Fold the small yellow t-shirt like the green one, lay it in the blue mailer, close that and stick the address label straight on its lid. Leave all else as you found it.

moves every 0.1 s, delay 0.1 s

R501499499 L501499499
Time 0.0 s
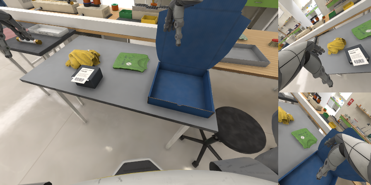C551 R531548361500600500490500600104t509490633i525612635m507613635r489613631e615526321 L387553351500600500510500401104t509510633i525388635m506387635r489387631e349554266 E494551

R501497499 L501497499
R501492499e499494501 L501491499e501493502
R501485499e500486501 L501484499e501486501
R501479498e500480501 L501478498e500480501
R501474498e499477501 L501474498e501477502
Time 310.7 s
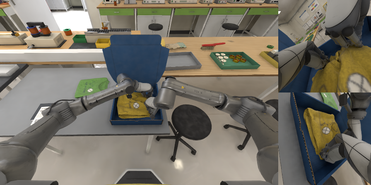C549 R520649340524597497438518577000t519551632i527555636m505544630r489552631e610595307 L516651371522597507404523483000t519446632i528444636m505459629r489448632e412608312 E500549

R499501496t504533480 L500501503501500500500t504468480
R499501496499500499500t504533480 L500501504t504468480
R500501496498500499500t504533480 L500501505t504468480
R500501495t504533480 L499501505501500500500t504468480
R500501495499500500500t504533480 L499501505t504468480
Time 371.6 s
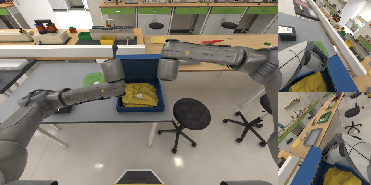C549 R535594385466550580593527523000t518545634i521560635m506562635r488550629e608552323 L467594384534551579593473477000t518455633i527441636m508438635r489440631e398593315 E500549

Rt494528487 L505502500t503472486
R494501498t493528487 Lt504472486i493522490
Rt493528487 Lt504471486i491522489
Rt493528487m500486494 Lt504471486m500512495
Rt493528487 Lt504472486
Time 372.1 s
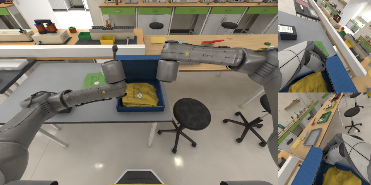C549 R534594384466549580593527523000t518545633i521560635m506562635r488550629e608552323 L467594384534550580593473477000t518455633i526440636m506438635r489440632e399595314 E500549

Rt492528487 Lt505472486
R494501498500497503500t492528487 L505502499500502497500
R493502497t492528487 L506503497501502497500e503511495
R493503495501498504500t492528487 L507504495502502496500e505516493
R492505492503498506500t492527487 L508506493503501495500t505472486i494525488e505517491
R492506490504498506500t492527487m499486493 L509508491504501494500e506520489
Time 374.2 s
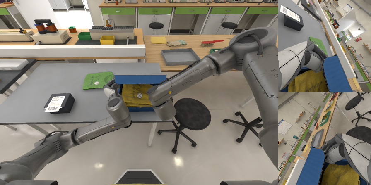C549 R534611369465517592591528530001t518548633i530563637m508567637r488550629e585542333 L468611369534517593592473472001t518454632i527439636m506436636r489438632e406629283 E500549

R495504498502496501500t503527486i495474489e488497503 L506505497502505498500t503473487e499506488
Rt503527486i492475489e495498501 Lt503473486e498502494
R495500500t503527486 Lt503473487i499524490
Rt502527486 L506501499t503473487
Rt502528486i490478491m498483493 L506501499t502473487
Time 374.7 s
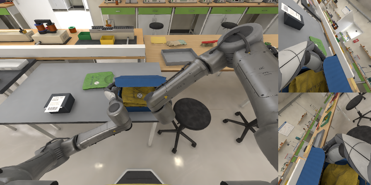C549 R533613368465514593592526530000t518549633i532563637m508567637r488550629e579541335 L469613368534514593592474471001t518454632i521438636m506435636r489438632e407633277 E500549

Rt502528486 Lt502473487i497523490
Rt503528486 Lt502473487
Rt502527486i493476490 Lt502473487
Rt502527486i493475489 Lt502473487i490519492
Rt502527486 Lt502472487r500507497
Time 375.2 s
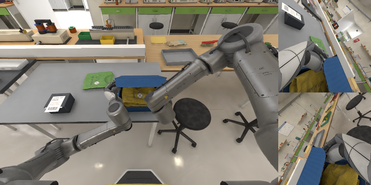C549 R534613368465514593592526530001t518549633i528565637m506567637r488550629e579542334 L469613368534515593592473471000t518454632i532440636m506436637r489438632e407633277 E500549

R495501499501496502500t502527486e495497501 L506502498502505499500t502473486i491520491
R495504498502496501500t502527486e489497502 L505504497t502473487i496523490e498504490
R494507496502495501500t501527486e483498503 L504507496503505499500t502473487e502509482
R495509495503495501500t501527486e477499504 L504509495505505499500t502473487i500525489r500506497e504511475
R496511495504496501500t501527486e473503504 L504511495505505498500t502473487r500506498e507513469
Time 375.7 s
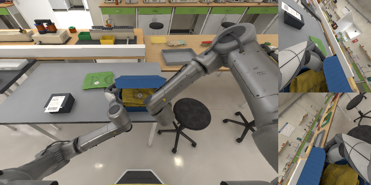C549 R533614367465511593592525532001t518549633i525565637m506567637r488550629e574542336 L469614367534512593592475469002t518454632i518437636m506435637r489438632e408635273 E500549

R496512495505495501500t501527487e472506503 L504513494505505498500t501474487e510514465
R496513495505495500500t500526487e474508502 L504513494506505500500t501474487i495522491m500515493e511514465
R497513495504495499500t500526487e476510501 L504513494506505502500t501474487i494520491r500501500e512512466
R497513495503495498500t500526487e475509500 L504512495505505502500t501474487i494521491m499516493r500501500e514511466
R498513496503495498500t499526487i496475490e472508499 L502513495505505502500t501474487i495522490e517509466
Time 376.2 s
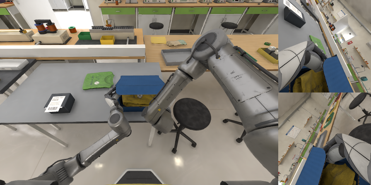C549 R534620364464503593592519535001t518549633i525565637m507567637r488550629e560547337 L469621365536504593592480466001t518453632i526438637m507435637r489444630e416643255 E500549

R498513496502496497500t499526487e467507498 L502512495505504503500t501474487i494521491r500501500e520508467
R498511497502496497500t499526487e463505496 L502512496503504504500t501474487i498523490r500501500e523507469
R499508498502496498500t498526487i499473489e469504496 L502509497502504503500t501474487i501525489r500502500e522505474
R499506498501497498500t498526487e480503497 L502506497502504502500t500474487i497522491e519503480
Rt498526487i498474490e490500498 L503504498501503501500t500474487e511501489
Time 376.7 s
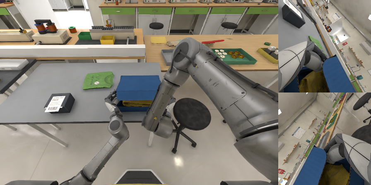C549 R535626363462498592592511538001t518549633i523565637m507567637r488550629e543551336 L468626363538499593592489463001t518454632i525438636m506435637r489446630e428647239 E500549

Rt497527486i494480492m499483493 Lt500474487i496521491r500502499e502500497
Rt497527486i492483494 Lt500474487i493519492
Rt497527486i490485495 Lt500474487
R497499501500497500500t497527486i494480492 Lt500474487i496522491
Rt497526486 Lt500474487i494520492
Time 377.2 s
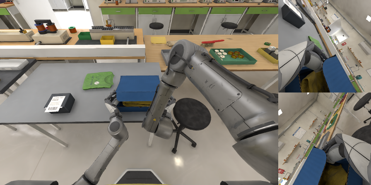C549 R535627362462499592592510538001t518549633i528564637m506567637r488550629e541552336 L468627363538499593592490462001t518453632i528438637m506435637r489448629e431648235 E500549

Rt497520491i495483494m499487495 Lt500480491i495515494m500512495
Rt499507498i498495499m500495499 L503501499t500493497i500505498m500504498
R498500499499497500500t500500499i499501500m500501500 L502501499499503500500t500501500i501500500m500499500
R499500499498497500500t500500499i500501500r500501500 L501500498i501500500r500499500
R500499499t500500499i499501500m500501500r500502500 L500500498499503500500t500501500i500500499r500498500
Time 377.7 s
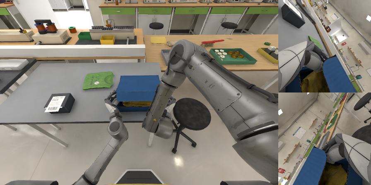C549 R535627362461499592592510539003t518548633i529566638m507568638r488550629e541552336 L468627362539499592592490462003t518454632i528437637m507433637r489448629e431648235 E500549

R501499499499499500500t500499500 L500500499499503500500t500501500i500500499m500500499
R501499499499499500500t500497500i499502499m500502499r500504500 L499500498t500503500i500498499m500498499r500496500
R501499498499499500500t498491501i499506498m500504498r500510501 L499499498499501500500t499509500i500493499m500495499r500490501
R502499498499500500500t498487501i498508497m500507497r500515501 L499499498t498514501i498490499m500492499r500487501
Rt498487502i498505499r500512501 Li497493499m500496499r500489502
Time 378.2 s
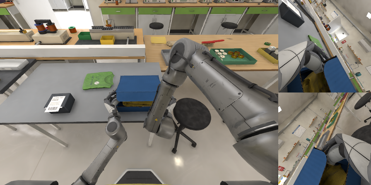C549 R535627362459501591591511541010t518544633i527569637m507571637r488555629e541551336 L467627362542501591590489459010t517458632i528434636m507430636r488443629e429647234 E500549

Rt498491501i498501500m500502499r500511501 Lt499507501i497498500m500500499r500490501
Ri499498500m500498500 Lm500503500r500494501
Rm500496500 Lt500501501
Rt500499500m500496500 L500499499i500501500
Rt500499500 Lr500499500
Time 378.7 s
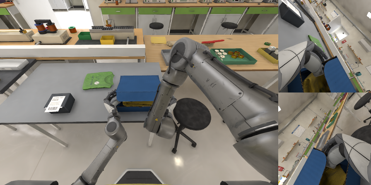C549 R535627362459502591591511540027t515531634i525572635m507574635r488572631e542550336 L467627362542501591590489459026t515470634i525428635m507428635r488429631e429647234 E500549

hold
R501500499
hold
hold
hold
R500499497499500500500 L500499497499501500500
